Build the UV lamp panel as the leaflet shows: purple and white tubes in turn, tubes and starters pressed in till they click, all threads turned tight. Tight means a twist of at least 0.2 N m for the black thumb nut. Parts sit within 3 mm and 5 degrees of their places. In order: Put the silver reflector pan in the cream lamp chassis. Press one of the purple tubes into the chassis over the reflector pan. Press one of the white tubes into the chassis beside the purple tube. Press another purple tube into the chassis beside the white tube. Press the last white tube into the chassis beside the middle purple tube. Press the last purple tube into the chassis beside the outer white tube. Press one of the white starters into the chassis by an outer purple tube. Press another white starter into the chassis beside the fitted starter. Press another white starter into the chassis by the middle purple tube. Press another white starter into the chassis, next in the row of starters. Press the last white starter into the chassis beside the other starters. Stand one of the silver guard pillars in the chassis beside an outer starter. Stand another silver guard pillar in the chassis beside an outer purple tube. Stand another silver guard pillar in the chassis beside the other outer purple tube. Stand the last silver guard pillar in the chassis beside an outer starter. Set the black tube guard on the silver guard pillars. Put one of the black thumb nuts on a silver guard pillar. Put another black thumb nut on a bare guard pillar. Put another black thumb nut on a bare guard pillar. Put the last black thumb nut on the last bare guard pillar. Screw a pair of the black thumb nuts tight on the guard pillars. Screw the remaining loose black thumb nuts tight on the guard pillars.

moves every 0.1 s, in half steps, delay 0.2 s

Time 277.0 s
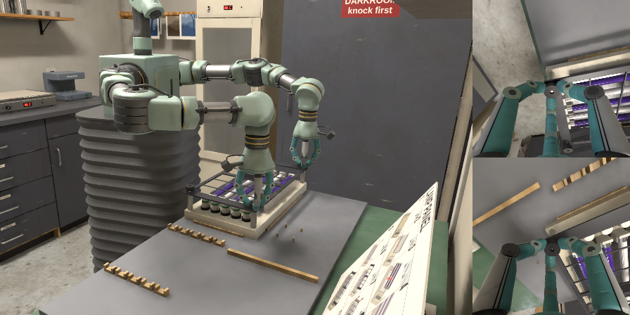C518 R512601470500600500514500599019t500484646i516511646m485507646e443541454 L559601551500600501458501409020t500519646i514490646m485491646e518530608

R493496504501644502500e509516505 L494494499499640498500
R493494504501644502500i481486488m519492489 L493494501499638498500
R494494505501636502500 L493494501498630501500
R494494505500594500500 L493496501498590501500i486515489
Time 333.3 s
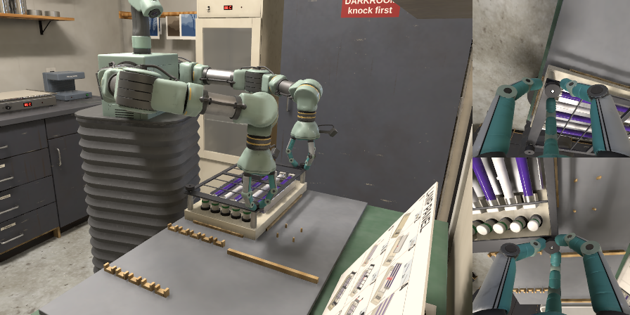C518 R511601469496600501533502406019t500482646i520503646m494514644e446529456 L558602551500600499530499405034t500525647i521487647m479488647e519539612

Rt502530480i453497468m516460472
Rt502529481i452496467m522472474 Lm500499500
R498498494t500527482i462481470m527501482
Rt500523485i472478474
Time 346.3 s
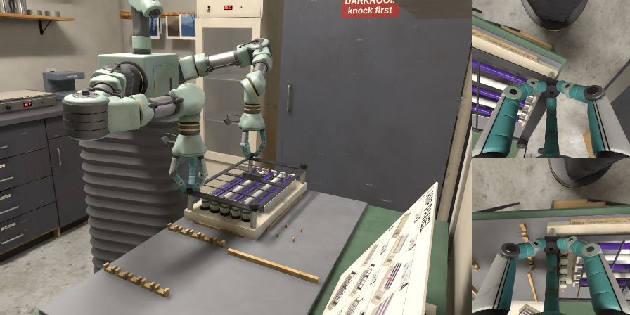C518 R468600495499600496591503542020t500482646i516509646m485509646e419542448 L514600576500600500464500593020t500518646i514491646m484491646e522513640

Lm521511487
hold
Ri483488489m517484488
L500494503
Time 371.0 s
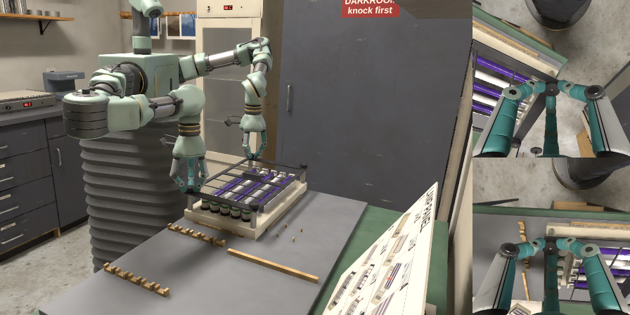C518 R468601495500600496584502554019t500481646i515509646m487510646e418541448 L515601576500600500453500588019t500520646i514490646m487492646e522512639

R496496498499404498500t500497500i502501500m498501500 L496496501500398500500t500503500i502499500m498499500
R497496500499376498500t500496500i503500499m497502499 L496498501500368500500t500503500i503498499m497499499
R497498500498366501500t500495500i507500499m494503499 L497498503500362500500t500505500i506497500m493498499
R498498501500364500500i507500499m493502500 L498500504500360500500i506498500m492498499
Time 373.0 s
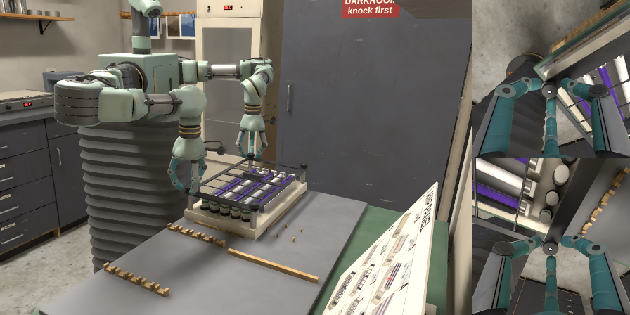C518 R468601495497600504467502406036t500474647i523513646m478513647e417533447 L515601576500600500597500474036t500526647i522487646m477487646e525534645

R497498503500364500500 L498496504500360500500
R498498501500366500500 L497498503500360500500
R500498503500366500500 L498498501500360500500
R498496504500366500500e517480505 L498498501500360500500
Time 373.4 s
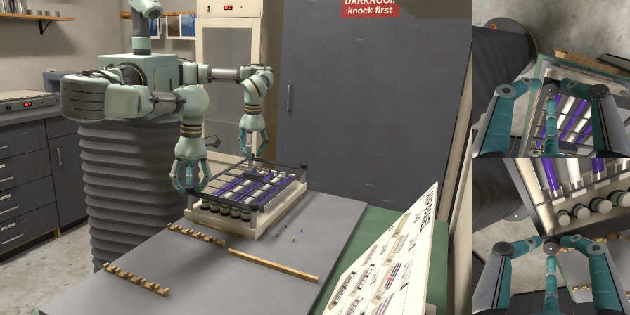C518 R468601495495600500538502407036t500474647i523513646m478513647e419531448 L515601576500600500588500547036t500526647i522487646m477487646e525541645

R498496504500364500500 L498498501500358500500
R497496503500364500500 L497498503500358500500e493550495
R497498503500372500500 L497498503500368500500
R497498503500412500500 L497498503500408500500
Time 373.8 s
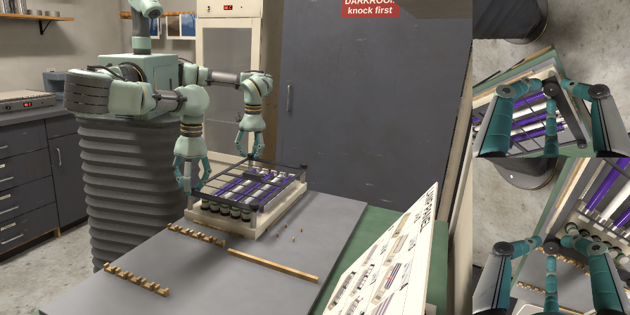C518 R468601495496600497594502465036t500474647i523513646m478513647e421528448 L515601576500600500521500598036t500526647i522487646m477487646e524548645

R500496503500456500500 L500498503500454500500
L500498503
hold
hold
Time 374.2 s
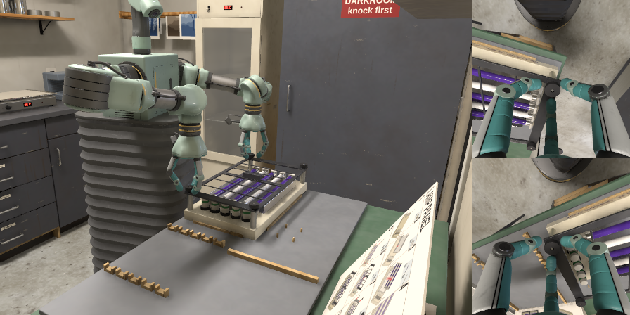C518 R468601495498600496599502514036t500474647i523513646m478513647e421527448 L515601576499600500470500595036t500526647i522487646m477487646e523553645

Rt500504500i497498500m504497500 Lt500495500i497502500m503501501
R497498503t500505500i496498500m505497500 Li496503500m503502501
R497498503500504500500t500505500i496498500 L498498501500504500500t500495500m504502500
R497498503500512500500t500505500i496498500m505497500 L498498501500512500500t500499500i496503500m505503500
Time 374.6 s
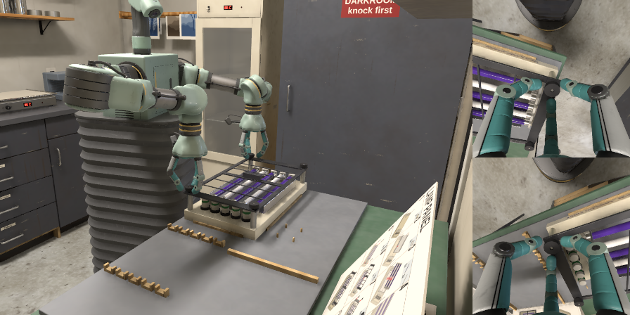C518 R468601495498600496599502514031t500477647i521512646m480512647e421527448 L515601576499600500470500595032t500523647i520488646m478488647e523553645

R500498503500530500500t500505500i496498500m505497500 L498498501500530500500i496502500m505503500
R498498501500554500500t500505500i501500500m505497500 L498498501499554498500i496502500m505503500
R498498501500584500500t500501499i499499499m502499499 L500498503499584498500i496502500m505503500
R498498501500610500500t500512494i484491492m515490491 L500496503500608500500i500501500m503501500
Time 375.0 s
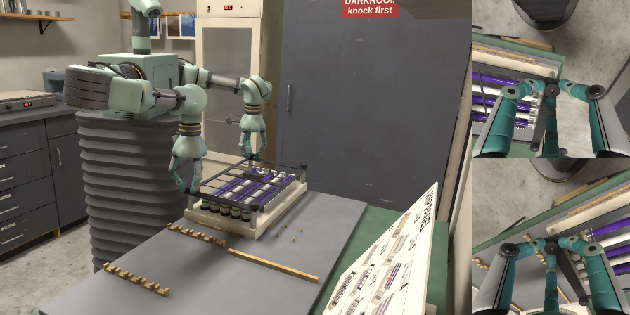C518 R468601495497600496600503498023t500481647i519511647m484510648e421528448 L514601576499600500485500599025t500523647i516490647m483491647e523551645

R500498503500624500500t500523487i471484481m527483480 L498498504500622500500t500487494i486509492m515507492
R500496503500630500500t500524486i470484480m527482479 L498498504500628500500t500476488i473517481m527515480
R500496503500630500500t500527484i469483477m529481476e494508499 L498498504500628500500t500469481i464523469m534520469
R500496503499632498500t500529482i467481475m531479473 L500496503500628500500
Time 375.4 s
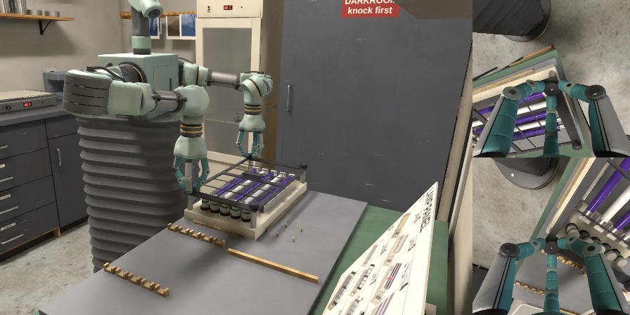C518 R468601495495600499575503434019t500482646i516509645m487509646e420531448 L514601575500600500552500585019t500520646i514489646m487492646e524545645

R500494503497632500500t500530481i466480473m532478471 L500494503500628500500i467524470m533520471
R501494502500632500500i467480473 L503494503500630500500i469525470
R501494502500630500500 L503494503499630498500t500472483
R500494500500630500500 L503494503497628500500
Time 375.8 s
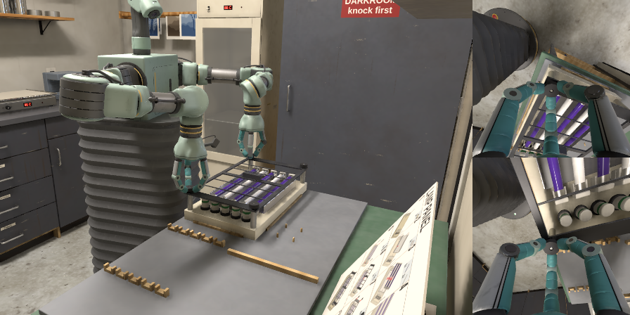C518 R467601495495600502504503400018t500482646i515510645m487509646e418532448 L514601576500600501597500522018t500519645i512488646m488492645e525538645

R501494502497630500500 L504494502497628500500
R500494500499632498500 L504494502500628500500
R500494500499632498500e487506500 L504494499499630498500
R500494500499628498500t500530480i469479474 L504494499499626498500
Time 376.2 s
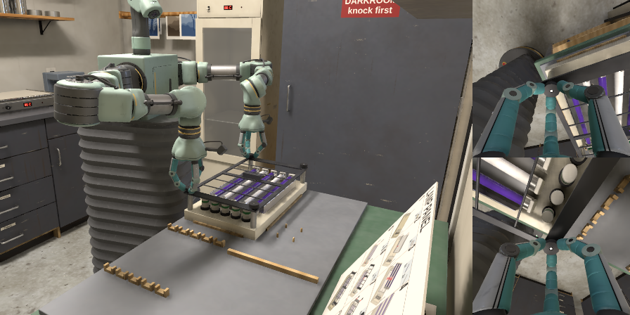C518 R467601495499600505424503435018t500482646i515510645m487509646e415535447 L514601576499600501579501438018t500519645i512488646m487492646e525531644

R500494500500606500500 L504494499499608498500
R502494499500584500500 L504494499499586498500
R502494499500566500500 L503494497499570498500
R502494499498562501500 L505494496499566498500i470526471
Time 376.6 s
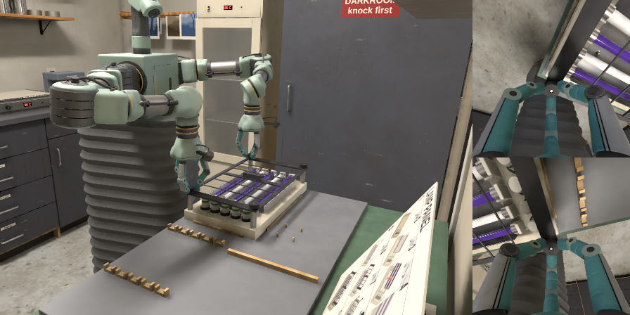C518 R467601495502600505401502487018t500482646i515510645m487509646e413536447 L514601576500600501532501405018t500519645i512488646m487492646e524526643

R500494500499560498500t500530481i469478474m532477471 L505494496499566498500
R499494498499560498500 L505494496497566500500
R499494498499560498500 L505494496497564500500
R500494497500560500500 L503494495499564498500
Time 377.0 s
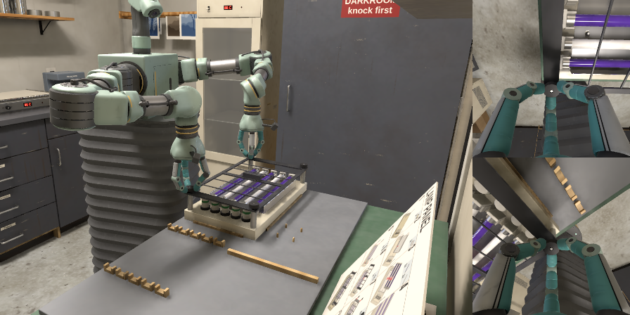C518 R468601495504600504403503524018t500483646i515510645m487509646e413537447 L514601577500600501492501400018t500519645i512488646m487492646e524523643

R500494497500560500500 L503494495499564498500
R499494498500558500500e504496499 L502494496499566498500i471527471m534519471
R499494498497558500500 L502494496497566500500
R499494498497560500500 L501494494499566498500
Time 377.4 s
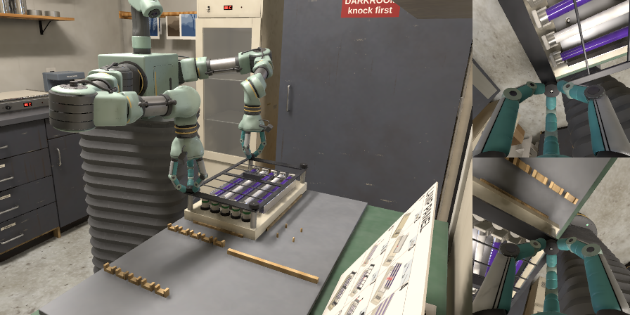C518 R468601495504600503418502558018t500483646i515510645m486509646e413538447 L514601577499600501454500411018t500519645i512488645m487492646e524521642

R499494498500560500500 L501494494499566498500
R499494498500560500500 L501494494499566498500
R497494497500560500500 L501492494497566500500
R497494497499560498500 L501494494497566500500
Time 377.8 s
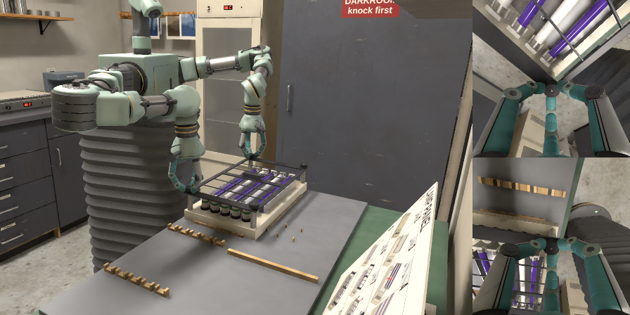C518 R468601495505600501444502583018t500483646i515510645m487509646e413538447 L514602577500600501423500437018t500519645i512489646m487492646e523519642

R497494497500560500500t500530480i470477474m532476471 L499494496499566498500
R497494497500560500500 L498494494499566498500
R496494498500560500500 L498492494499566498500
R496494498499560498500 L498492494499566498500
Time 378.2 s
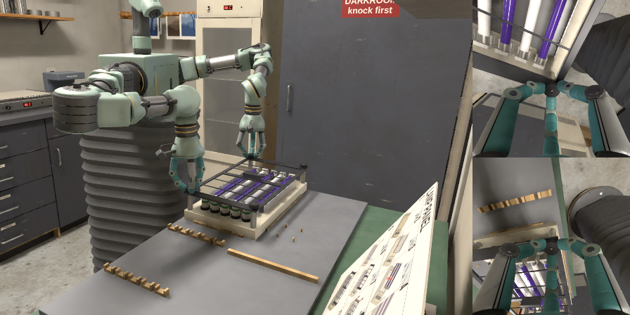C518 R468601495504600499478502598018t500483646i515510645m487509646e414539447 L515602577500600500404500472018t500519645i512489645m487492646e523517641

R496494498497560500500 L498494494499566498500
R496494498498560501500e513498500 L496494495499566498500i471528471
R496494498500560500500 L496494495498566501500
R496494498500560500500 L496492495498566501500
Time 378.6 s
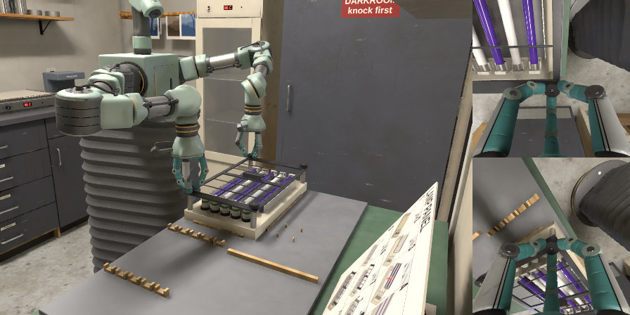C518 R468601495504600497515503599018t500483646i516509645m487509646e416540447 L515602576500600500401500512018t500520646i512489645m487493646e522515640

R496494498500560500500 L496492498500566500500
R496494501498556501500t500530481m530475471 L496494498499564498500t499470482i473528472
R496494501500546500500 L496494498499552498500
R494494499500534500500 L494494499499538498500
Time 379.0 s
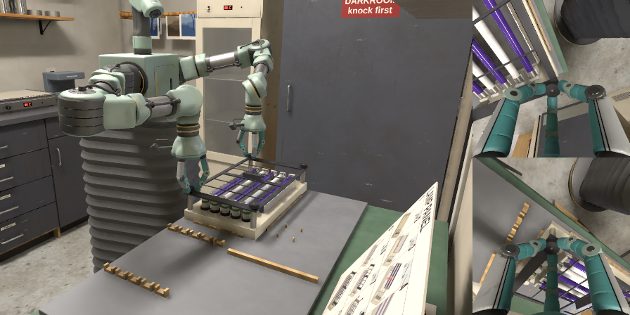C518 R468601495503600496549502587018t500483646i517508646m488510646e417540448 L515601576500600500413500549018t500520646i511489645m486494646e522513640

R494494499500524500500i467480474m528473471 L494494499500526500500
R497496503500500500500 L497498503500500500500t499470482i474529472m536515471
hold
hold
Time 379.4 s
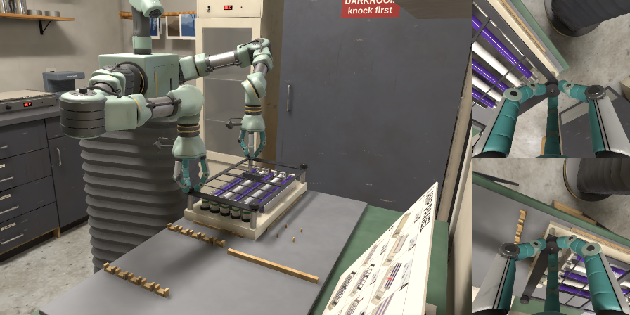C518 R468601495502600496562502578018t500483646i518508646m489510645e417541448 L515602576500600500423499563018t500520646i510489645m486495646e522513639

R497496503i467481474m527473472 L497496503
Lt499470481i475530472
hold
R497496503500510500500 L497496503499512498500
R497496503500526500500 L497496503499526498500
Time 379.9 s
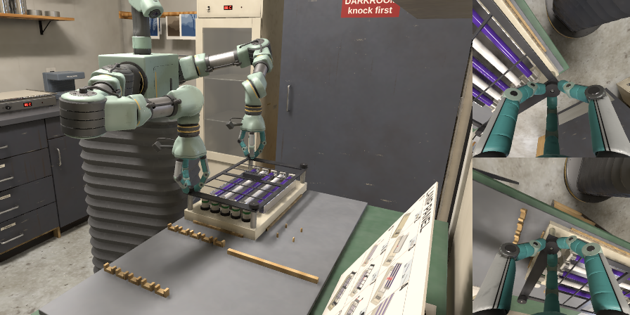C518 R468602495502600496559502581018t500482646i517508646m488509645e417541448 L515602576500600500420499560018t500520646i511489645m486494646e522513639

R497496503499542498500 L497496503500542500500
R497496503499550498500m527472472 L497496503500552500500
R497496503500554500500i467482474 L497496503500558500500t499470481i476531472m535514471
R497496503500554500500 L497496503500558500500t499470481
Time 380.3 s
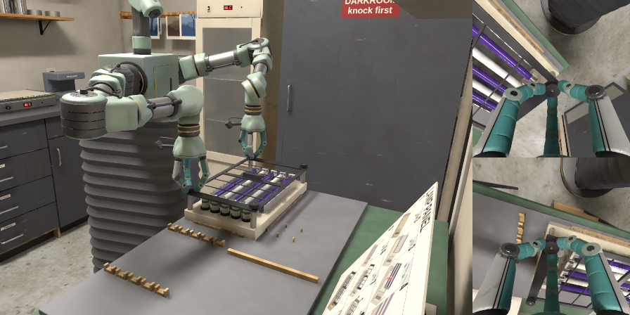C518 R468602495502600496574502567018t500482646i517508646m488509645e418542448 L515602576500600500433499575018t500520646i511489645m486494646e522512639

R498496504500544500500 L497496503500548500500t499469481m536514472
R498496504500530500500t501530480i466483475m526471472 L497496503500532500500t499469481i476532472m536513472
R498496504500518500500 L495496504497520500500t499468481i477533472m535511473
R497496505500514500500 L493496504498516501500t499469480i476534471m533509475
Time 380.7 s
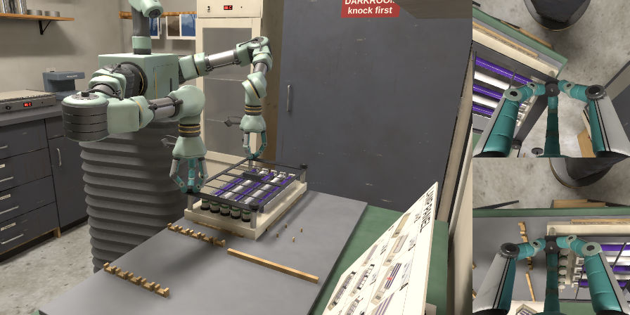C518 R468602495500600496589502545019t500482646i518506646m488509645e418543448 L515602576500600501458499591017t500520646i511488645m488497645e521511639

R498496507499512498500t501530480i463484473m527482476 L491496502498514501500t499469480
R499496506499512498500t501530481i464482472m528486478 L491496502500514500500t499469480i477535471
R499496506499512498500e508518504 L491496502500512500500t499469481m534507476
R499496506499512498500t501530481i464481472m529487478 L493496504500514500500t499469481i477536470
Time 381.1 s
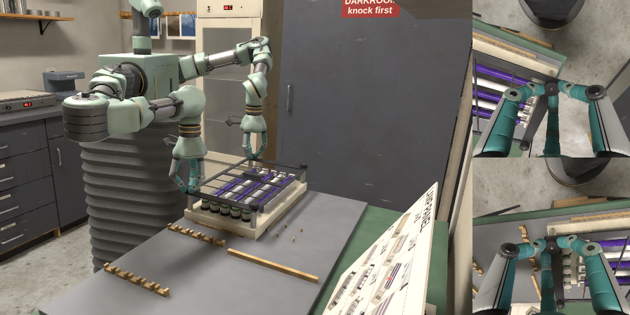C518 R468602495500600496593502538018t500483645i518508646m485498644e418543448 L515602576500600500465500594017t500520645i510488645m488498644e521511639

R499496506499512498500e505532503 L493496504500512500500t498469480i478537470
R497496503500500500500i464482472m530488478e504502502 L497498503500500500500t498469480m534505476
Re503494500 Lt498469480i478538470
L495496504500494500500t498469481m534504477
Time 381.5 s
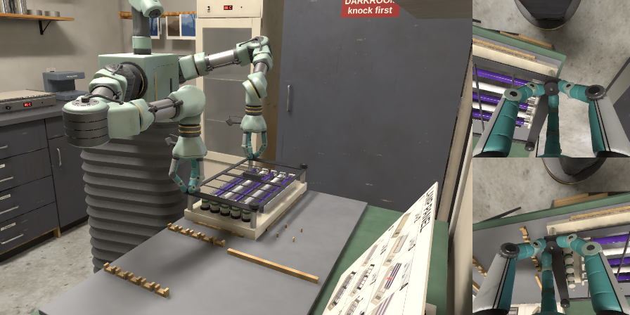C518 R468602494500600496595502533018t500483645i519507646m486499644e418546448 L516602576500600500471500596016t500520645i510487645m488498644e521511639

Rt501529481m530488478 Lt498470481i478539469
Lt498469480m533503477
Rt501529481m531489478 L497498503t498469480
Lt498469480
Rt501529481i463480471m531490478 Lt498469481
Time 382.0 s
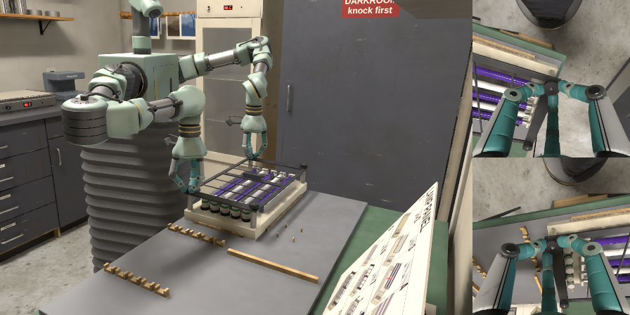C518 R468602494499600496594502535018t500484645i519508646m486501644e418544448 L516602576500600500468500595016t500519645i511487645m489497644e521511639

Lt498469481m533502478
Rt501529481m532491478 L498498504500500500500t498469481
Lt498469481
Lt498469480
Rt501528481m532492478 L497498503t498469480m533502478
Lt498469480i478540468
R499498506499496498500t501517491i477487487m518493490 L497498503500498500500t499482491i480525481m519505489
R499496506499490498500t500502499i497499499m502499499 L494496502500494500500t500498499i498503499m502500499
R499496506500466500500t500499500i501501500m499500500 L494496502500470500500t500501500i501499500m499499500
R499498506498424501500t500498500i502501500m498502500 L494498502500428500500t500502500i502499500m499498500
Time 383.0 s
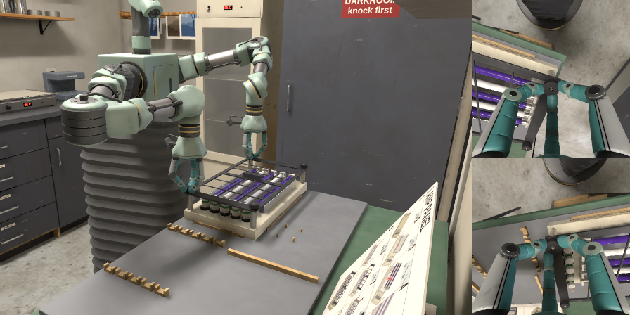C518 R468602494500600496594502535018t500484645i520508646m486501645e418544448 L516602576500600500467500594016t500520645i511487645m489497644e521511639

R498498504500386500500t500497500i503501500m498502500 L495498504500388500500t500503500i503499500m499498500
R498498504499364498500t500495500i504502500m494507501 L495498504499366498500t500505500i507498500m494495500
R498496501500360500500t500494500i504503500m493509501 L495496504499360498500t500505500i508500500m491493500
R498496501500360500500i500502500m494511501 L497498503500358500500i507501501m490493501
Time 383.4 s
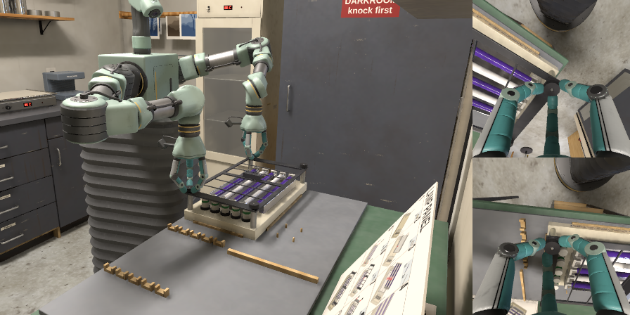C518 R468601495502600496567502574025t500480646i522510646m482502645e417543448 L515602576499600500429499570024t500524646i514486646m486494645e522513640

R498496501500360500500m497506500 L498498501500358500500t500500501m494495501
R498498501500360500500i498501500m500503500e492484499 L500498503500360500500t500498501i502501501m498498501
R498498501499360498500 L498498504500360500500
R498496501500360500500 L498496504500360500500t500499500
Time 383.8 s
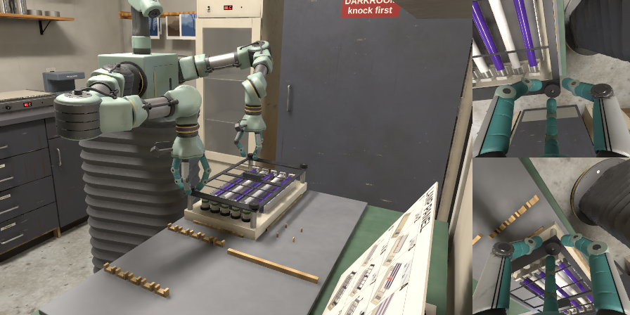C518 R468601495504600499487502599036t500475646i523512646m477512646e414541447 L515602576500600500400500491037t500528646i521486647m477487646e523517641

R500496503500360500500 L498498504500360500500
R500496503500360500500 L497498503500360500500
R500498503500360500500 L498498501499360498500
R498498501500358500500t500500501m500500501 L498498501500360500500
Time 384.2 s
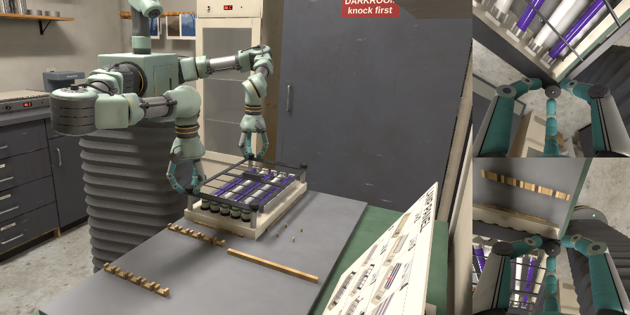C518 R468601495503600503411502546036t500474646i523513646m478513646e413539447 L515602576500600500451500413036t500526647i522487647m477487646e524521643

R498498501500358500500 L500498503500360500500
R500496503502358499500e513488500 L498498504500360500500
R500496503502360499500 L498498504500360500500
R500496503502360499500 L497498503500360500500
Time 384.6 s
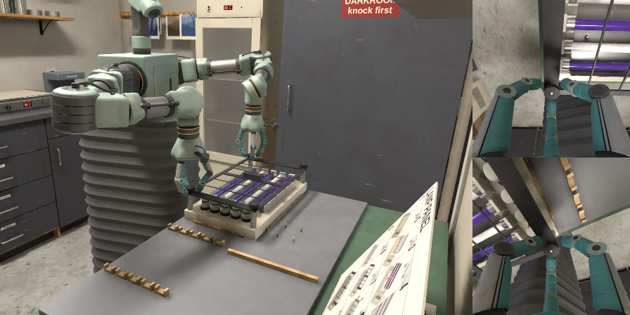C518 R468601494500600504404502472036t500474647i523513646m477513647e414538447 L515602576500600500524500403036t500526647i522487647m477487646e524526644

R497498503500360500500 L498498501500360500500
R497498503499360498500 L498498501502360499500
R500498503499360498500e521484504 L498498501500360500500e499522498
R500496503500360500500 L498498501500360500500e500544500
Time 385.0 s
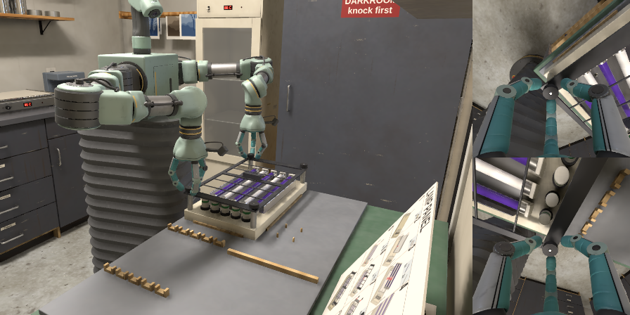C518 R468601495497600504458502409036t500474647i522513646m477513647e417536447 L515602576500600500589500455036t500526647i522487647m477487646e525532645

R500496503500360500500 L497496503500360500500
R498498504500360500500 L498500504500358500500
R498498504500382500500 L498498504500380500500
R498496504500426500500 L498498501500426500500
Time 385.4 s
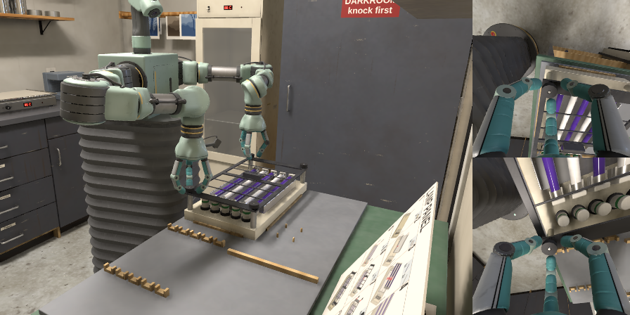C518 R468601494495600500542502409036t500474647i522513646m477513647e419533448 L515602576500600500592500538036t500526647i522487647m477487646e525540646

hold
hold
R498498501
hold
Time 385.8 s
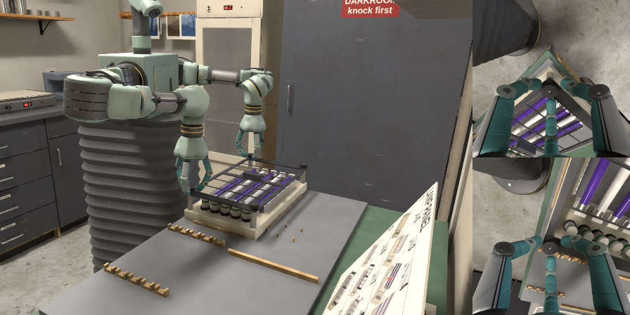C518 R468601495496600498576502435036t500474647i522513646m477513647e420532448 L515602576500600500568500574036t500526647i522487647m477487646e524542646

Le501488502
Le502466496
Le503442495
Le501428494
